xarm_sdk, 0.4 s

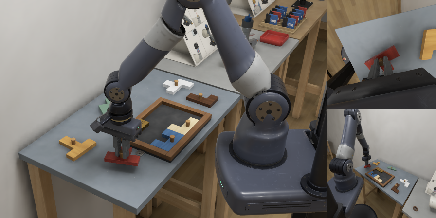R 447 -50 62, 0 0 -100, 86 -51 0, 14. Base. Camera 409 981 887, -7 -83 -55, -100 7 1
arm.set_servo_cartesian([446.7, -50.4, 62.4, 180.0, 0.2, 59.5])
arm.set_gripper_position(110)
base.move(0.0, 0.0, 0.0)

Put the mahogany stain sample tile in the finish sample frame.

arm.set_servo_cartesian([399.4, -105.0, 94.6, 180.0, 0.2, 93.2])
arm.set_gripper_position(3)
base.move(0.0, -0.2, 0.0)
